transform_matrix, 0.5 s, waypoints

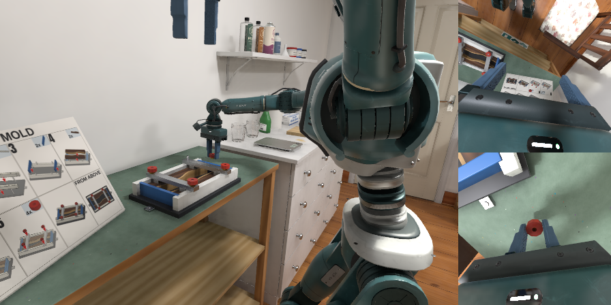R 536 -407 890, 0 0 -100, 93 -37 0, 31. L 332 251 1309, 0 0 -100, 0 100 0, 110. Base. Camera 125 728 1262, 28 -92 -28, -95 -30 4
right matrix: 0.370 0.929 0.001 0.536 0.929 -0.370 -0.001 -0.407 -0.001 0.001 -1.000 0.890; gripper: 0.031
left matrix: -1.000 0.000 0.000 0.332 0.000 1.000 0.000 0.251 0.000 0.000 -1.000 1.309; gripper: 0.110
base: 0.000 0.000 0.000

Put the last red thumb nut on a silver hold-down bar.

right matrix: -0.482 0.876 -0.003 0.556 0.876 0.482 0.001 -0.338 0.002 -0.002 -1.000 0.960; gripper: 0.000
left matrix: -1.000 -0.001 0.000 0.332 -0.001 1.000 -0.001 0.252 0.000 -0.001 -1.000 1.309
base: 0.001 0.000 0.000
